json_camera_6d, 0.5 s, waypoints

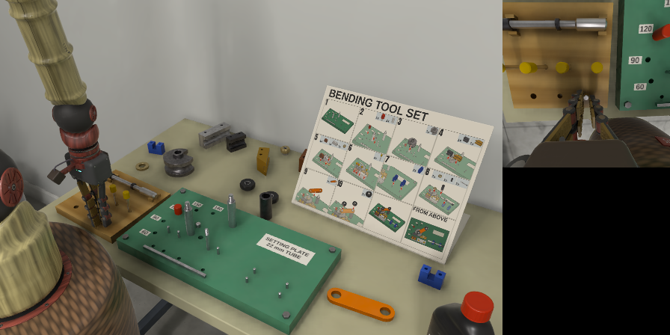R -356 120 1125, 3 84 55, 84 27 -47, 11. Base. Camera 754, -3 -83 -55
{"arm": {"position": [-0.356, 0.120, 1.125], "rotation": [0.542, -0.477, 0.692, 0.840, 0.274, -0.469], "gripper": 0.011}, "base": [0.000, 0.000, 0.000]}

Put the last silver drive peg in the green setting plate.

{"arm": {"position": [-0.353, 0.082, 1.102], "rotation": [0.520, -0.483, 0.705, 0.854, 0.260, -0.451], "gripper": 0.000}, "base": [0.000, 0.000, 0.000]}
